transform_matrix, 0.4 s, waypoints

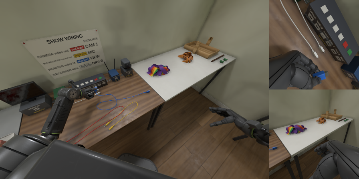R 409 -310 207, 14 64 -76, 97 -26 -4, 81, tips 13 -10 103, 18 89 104, 3 90 105, -11 90 102, -24 88 86. L 480 416 124, 84 -46 -28, 3 -47 88, 4, tips 12 -29 104, 20 -46 106, 5 -47 105, -8 -34 49, -15 -29 50. Base. Camera 127 19 638, 63 16 -76, 25 -97 0
right matrix: 0.219 0.966 0.140 0.409 0.726 -0.257 0.638 -0.310 0.652 -0.039 -0.757 0.207; gripper: 0.081; thumb: 0.013 -0.010 0.103; index: 0.018 0.089 0.104; middle: 0.003 0.090 0.105; ring: -0.011 0.090 0.102; little: -0.024 0.088 0.086
left matrix: 0.540 0.032 0.841 0.480 0.751 -0.469 -0.465 0.416 0.380 0.882 -0.277 0.124; gripper: 0.004; thumb: 0.012 -0.029 0.104; index: 0.020 -0.046 0.106; middle: 0.005 -0.047 0.105; ring: -0.008 -0.034 0.049; little: -0.015 -0.029 0.050
base: 0.000 0.000 0.000

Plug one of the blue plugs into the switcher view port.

right matrix: 0.219 0.966 0.140 0.409 0.726 -0.257 0.638 -0.310 0.652 -0.038 -0.757 0.207
left matrix: 0.417 0.110 0.902 0.458 0.886 -0.270 -0.376 0.484 0.203 0.957 -0.210 0.111; gripper: 0.000; thumb: 0.020 -0.069 0.078; index: 0.015 -0.022 0.093; middle: 0.003 -0.027 0.092; ring: -0.008 -0.033 0.049; little: -0.015 -0.030 0.050
